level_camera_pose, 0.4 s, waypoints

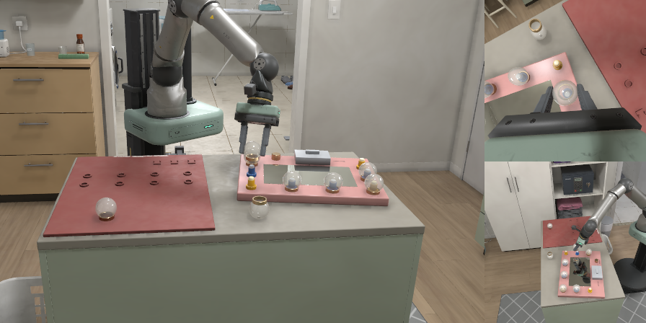R 39 463 1310, -12 91 -41, -96 0 28, 46. Base. Camera 563, 1 35 94, 100 -3 0
R510616578488591459404500528046 B500500500

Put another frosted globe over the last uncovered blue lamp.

R510619579488591460404500528033
